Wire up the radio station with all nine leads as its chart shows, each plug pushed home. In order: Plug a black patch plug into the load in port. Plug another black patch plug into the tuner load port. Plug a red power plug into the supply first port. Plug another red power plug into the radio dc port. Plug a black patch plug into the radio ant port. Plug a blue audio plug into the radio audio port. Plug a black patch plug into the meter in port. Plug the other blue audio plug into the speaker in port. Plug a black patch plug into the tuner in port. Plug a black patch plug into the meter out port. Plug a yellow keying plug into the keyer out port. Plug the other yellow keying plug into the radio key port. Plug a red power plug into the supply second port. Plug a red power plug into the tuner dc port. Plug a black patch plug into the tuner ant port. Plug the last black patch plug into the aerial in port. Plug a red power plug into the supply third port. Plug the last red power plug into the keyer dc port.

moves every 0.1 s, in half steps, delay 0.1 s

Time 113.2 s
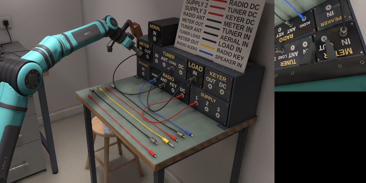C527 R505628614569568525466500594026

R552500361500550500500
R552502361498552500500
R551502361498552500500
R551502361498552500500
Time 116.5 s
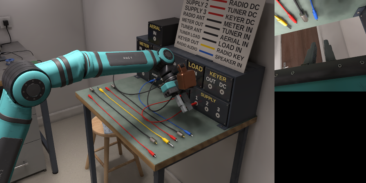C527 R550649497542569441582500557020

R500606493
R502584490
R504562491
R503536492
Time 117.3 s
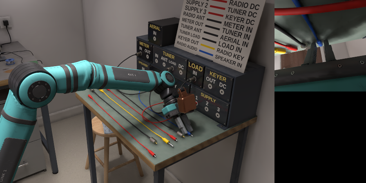C527 R551672495542569441582500557020

R497498500500500500479
hold
hold
hold
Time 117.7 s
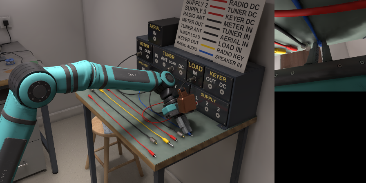C527 R551672495542569441582500557011

R498492499
R498464499
R498430499
R497390500
R494368501
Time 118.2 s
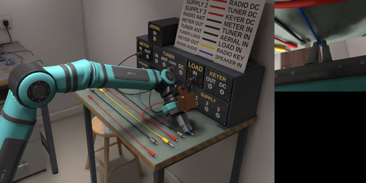C527 R551668495542569440582500557010

R480358501501496498500
R461366504503490500500
R424400510507480497500
R391438517511470498500
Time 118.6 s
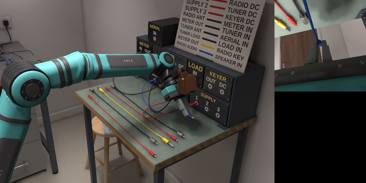C527 R549648496543569442581499559010

R368472525515464497500
R358490533515460497500
R357498543517460496500
R359502554517460497500
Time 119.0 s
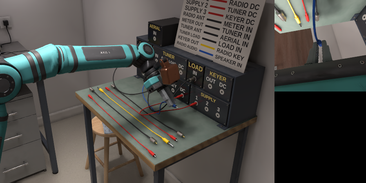C527 R532641499553571454570494571010

R363504565517460498500
R367504577517458499500
R374504589519458499500
R383502600518458498500
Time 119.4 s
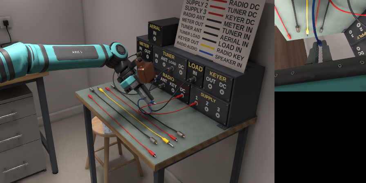C527 R510642508562573473553486584010

R392502610518460499500
R399502621517460498500
R407502629517460499500
R415502635518458498500
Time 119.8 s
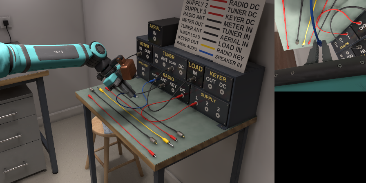C527 R493642525567574493534478592010

R426502642518458499500
R438502647518458498500
R456502653518458497500
R473502657518458498500
